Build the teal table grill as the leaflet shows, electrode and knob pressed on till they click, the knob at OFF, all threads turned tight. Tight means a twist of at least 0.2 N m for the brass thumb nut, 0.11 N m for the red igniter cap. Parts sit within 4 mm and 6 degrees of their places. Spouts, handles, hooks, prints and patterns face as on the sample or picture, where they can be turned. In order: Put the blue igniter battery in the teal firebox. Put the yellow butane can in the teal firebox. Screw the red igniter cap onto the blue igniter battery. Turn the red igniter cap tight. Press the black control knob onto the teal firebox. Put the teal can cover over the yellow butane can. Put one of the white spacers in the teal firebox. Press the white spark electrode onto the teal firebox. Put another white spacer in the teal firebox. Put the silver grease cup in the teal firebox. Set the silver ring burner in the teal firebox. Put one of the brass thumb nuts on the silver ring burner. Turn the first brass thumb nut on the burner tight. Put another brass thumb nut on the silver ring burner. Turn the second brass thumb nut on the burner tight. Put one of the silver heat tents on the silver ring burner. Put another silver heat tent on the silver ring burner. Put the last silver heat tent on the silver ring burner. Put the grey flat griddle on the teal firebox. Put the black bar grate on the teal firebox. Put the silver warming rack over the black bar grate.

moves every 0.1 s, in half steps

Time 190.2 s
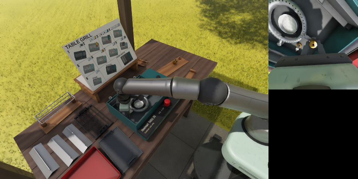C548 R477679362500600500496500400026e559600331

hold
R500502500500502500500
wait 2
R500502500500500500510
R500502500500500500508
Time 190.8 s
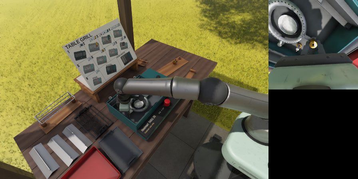C548 R477679362500600500495500400034e559600331

hold
hold
hold
hold
R500498500500456500500
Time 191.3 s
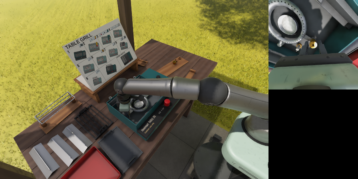C548 R477679362500600500499500400034e559600331

R500498500500412500500
R499500502500398500500
R499500502500398500500
R500500500500398500500
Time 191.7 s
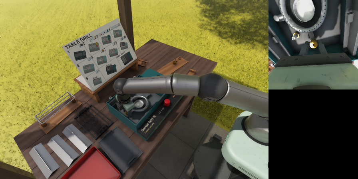C548 R477679362500600500569500427034e559598334

R500498500500396500500
R500500500500396500500
R500500500500404500500
R501500498500440500500
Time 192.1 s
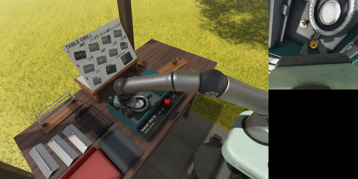C548 R477679362500600500600500491034e560597338

R500500500
R500500500500498500500
hold
R500500500500500500466
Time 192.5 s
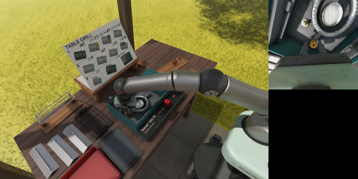C548 R477679362500600500600500495031e561597339

hold
hold
hold
R497500501500508500500
R497500501500544500500
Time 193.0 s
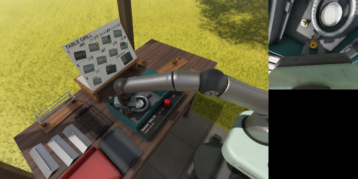C548 R477679362500600500600500493026e561597339

R497500501500584500500
R498500499500602500500
R498500499501608503500
R498502499501608503500
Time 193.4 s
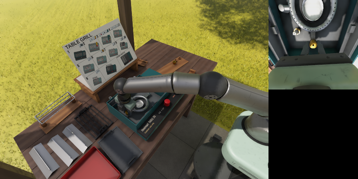C548 R477679362500600500573500432026e560598335

R498502499500608500500
R499502502500608500500
R500500500500598500500
R500500500500562500500
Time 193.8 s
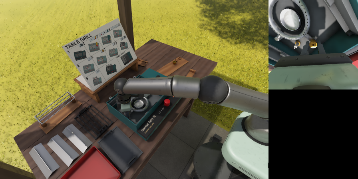C548 R477679362500600500505500400027e559599331

R500500500500524500500
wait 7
R500502500500500500510
R500502500500500500508
hold
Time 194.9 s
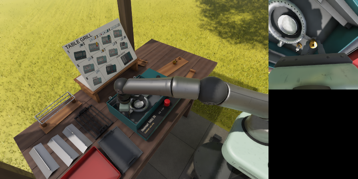C548 R477679362500600500494500400026e559599331

hold
hold
hold
hold
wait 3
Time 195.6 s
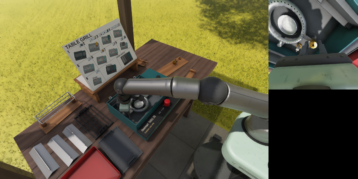C548 R477680362500600500494500400034e559599331

R500500500500460500500
R500500500500422500500
R500498500500410500500e503494508
R500498500500414500500
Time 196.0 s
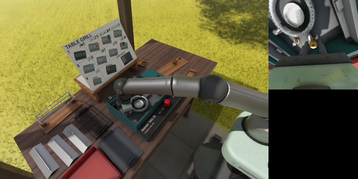C548 R477680362500600500540500408034e559599333

R501500498500446500500
hold
R500500500500498500500
hold
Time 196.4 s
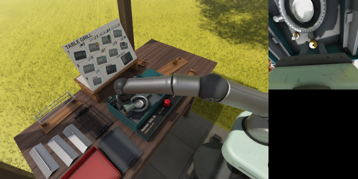C548 R477680362500600500560500420034e560598334

R500500500500500500466
hold
hold
hold
R500500500500508500500
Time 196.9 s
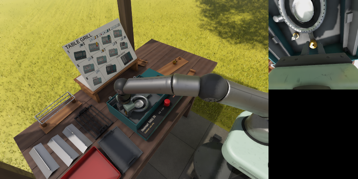C548 R477680362500600500560500420026e560598334

R500500500500540500500
R500500500500574500500
R500500500500590500500
R500500500500586500500
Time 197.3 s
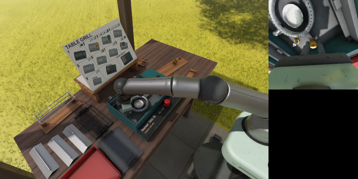C548 R477680362500600500520500402026e559599332

R500500500500558500500
hold
hold
hold
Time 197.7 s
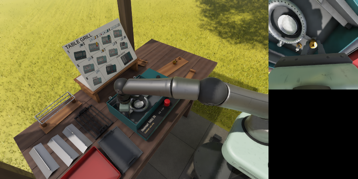C548 R477680362500600500495500400026e559600330

R500500500500500500510
R500500500500500500508
hold
hold
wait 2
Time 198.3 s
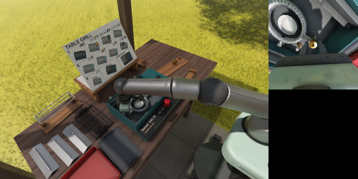C548 R477680362500600500495500400034e559600330

R500500500500454500500
R500500500500406500500
R502500501500388500500
R502500501500388500500
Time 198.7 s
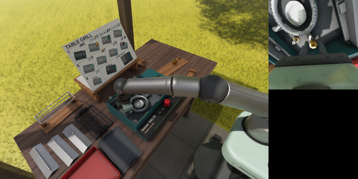C548 R477680362500600500549500413034e559598333

R500498500500388500500
R500498500500386500500
R500500500500386500500
R500500500500388500500
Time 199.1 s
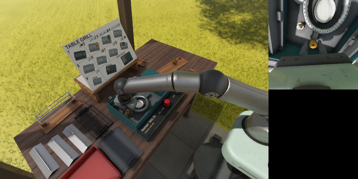C548 R477679362500600500598500481034e561597338

R500500500500388500500
R500500500500388500500
R500500500500388500500
R500500500500388500500
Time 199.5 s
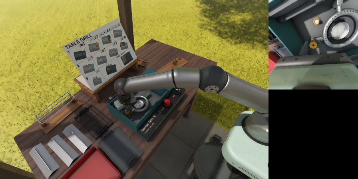C548 R477679362500600500579500561034e562596342

R500500500500386500500
R500500500500388500500
R500500500500388500500
R500500500501386498500
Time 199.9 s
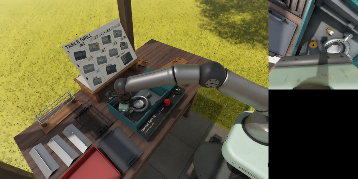C548 R477679362499600500506500600034e563595348

R500500500501386498500
R500500500500388500500
R500500500500388500500
R500500500500388500500
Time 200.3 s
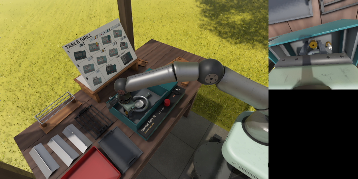C548 R477679362500600500428500570034e563596352

R500500500500388500500
R500500500500396500500
R500500500500434500500
hold
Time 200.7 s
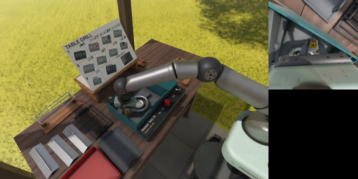C548 R477679362500600500400500507034e564597356

R500500500500496500500
hold
hold
R500500500500502500466
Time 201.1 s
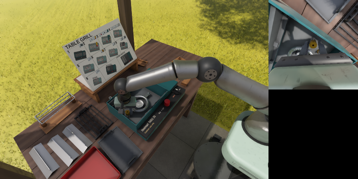C548 R477679362500600500400500505034e564597356

hold
hold
hold
R500500500500508500500
R500500500500548500500
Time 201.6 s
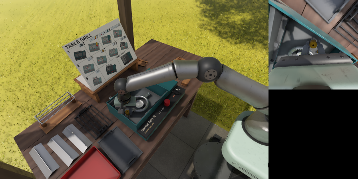C548 R477679362500600500400500507026e564597356

R500500500500592500500
R500500500500612500500
R500500500500618500500
R500500500500618500500
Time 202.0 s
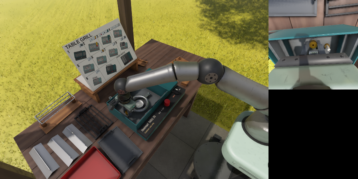C548 R477679362500600500432500574027e563596352

R500500500500618500500e496496470
R500500500500618500500
R500500500500616500500
R500500500500618500500
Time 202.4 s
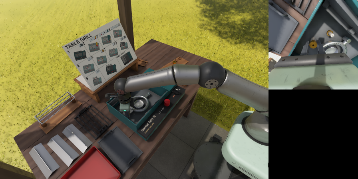C548 R477679362500600500514500599026e562596346

R500500500500618500500
R500500500500618500500
R500500500500616500500
R500500500500616500500
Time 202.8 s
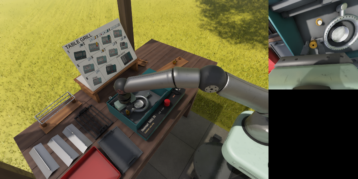C548 R477679362500600500584500554027e561596341

R500502500500618500500
R501502498500618500500
R500500500500610500500
R500500500500568500500
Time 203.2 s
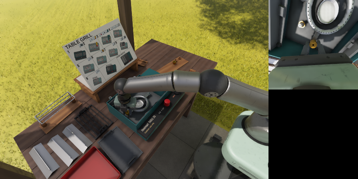C548 R477679362500600500596500472026e560597337

R500500500500526500500
hold
hold
R500500500500502500510
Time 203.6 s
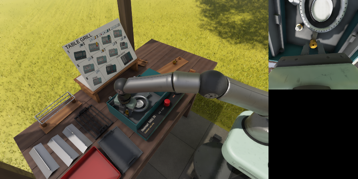C548 R477679362500600500592500462026e560597336

R500500500500502500508
hold
hold
hold
hold
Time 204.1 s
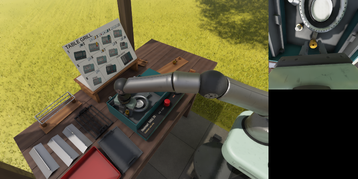C548 R477679362500600500592500461034e560597336

R500482500
R501458503500496500500
R507432510500480500500
R516416523500464500500
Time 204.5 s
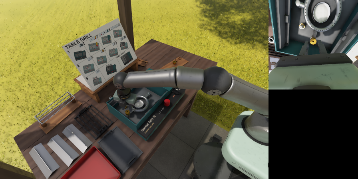C548 R478669364500600500596500471034e562594337

R537416550500448500500
R557430578500436500512
R571454596500430500500
R576478603500428500500
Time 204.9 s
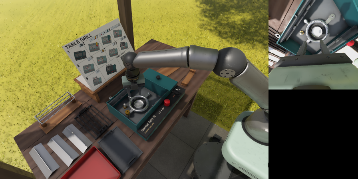C548 R491655381499600500598501519046e572581345

R578492608501428498500
R578500610501426498500
R578502608500426500500
R580504609498426499500
